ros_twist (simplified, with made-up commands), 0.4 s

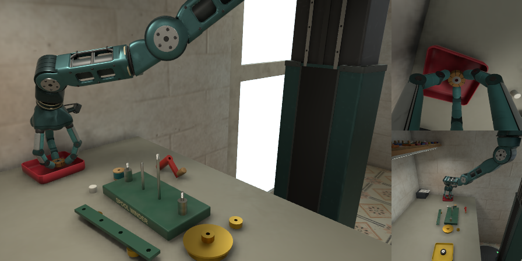R 554 -306 31, 0 0 -100, -13 99 0, 31, tips 0 -24 152, 20 12 151, -20 12 151. Base. Camera 628 484 340, -51 -80 -31, -84 54 0

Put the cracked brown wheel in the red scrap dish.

twist: {linear: {x: 0.001, y: 0.003, z: -0.023}, angular: {x: 0.00, y: 0.00, z: 0.00}}
gripper: {position: 0.031}
thumb: {thumb_x: 0.000, thumb_y: -0.022, thumb_z: 0.007}
index: {index_x: 0.033, index_y: 0.012, index_z: 0.013}
middle: {middle_x: -0.035, middle_y: 0.017, middle_z: 0.015}
cmd_vel: {linear: {x: 0.000, y: 0.000}, angular: {z: 0.000}}
